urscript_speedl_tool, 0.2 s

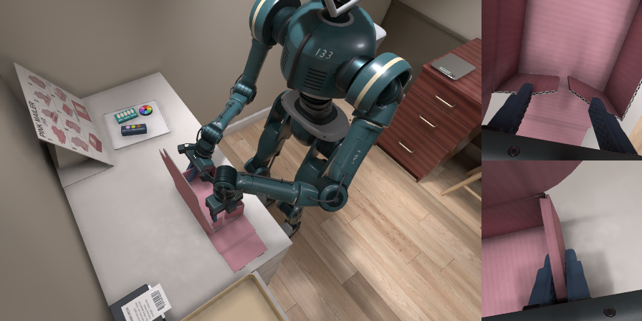R -145 943 589, -42 86 -29, -58 -1 81, 10. L -9 894 423, -1 100 -1, 81 1 58, 67. Base. Camera 977, 4 81 58, 100 -5 0

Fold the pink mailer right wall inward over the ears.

speedl(in_tool([-0.032, -0.001, 0.076, 0.01, -0.04, 0.00]), a=5) # right
rq_move(236) # right
speedl(in_tool([0.000, 0.001, -0.007, 0.04, 0.01, 0.00]), a=5) # left
rq_move(97) # left
set_base([0.000, 0.000, 0.00])
